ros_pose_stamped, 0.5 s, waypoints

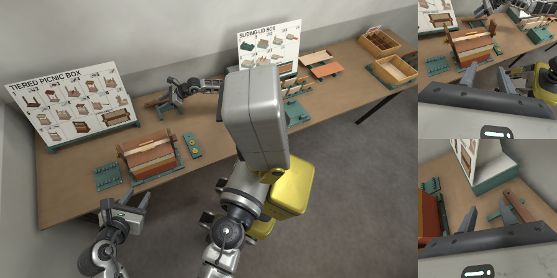R 584 -220 127, 69 43 -58, 53 -85 0, 48. L 344 235 311, 21 -79 -58, -97 -25 0, 44. Base. Camera 115 294 958, 17 -46 -87, -90 -44 6
right_pose: {position: {x: 0.5845, y: -0.2200, z: 0.1265}, orientation: {x: -0.853, y: -0.244, z: -0.443, w: 0.128}}
right_gripper: {position: 0.0478}
left_pose: {position: {x: 0.3444, y: 0.2352, z: 0.3111}, orientation: {x: 0.704, y: -0.542, z: 0.363, w: 0.282}}
left_gripper: {position: 0.0445}
base: {forward: 0.0000, left: 0.0000, turn_left: 0.000}

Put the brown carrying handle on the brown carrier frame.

right_pose: {position: {x: 0.6228, y: -0.3273, z: 0.0716}, orientation: {x: -0.823, y: -0.377, z: -0.386, w: 0.178}}
left_pose: {position: {x: 0.3443, y: 0.2355, z: 0.3111}, orientation: {x: 0.703, y: -0.542, z: 0.363, w: 0.282}}
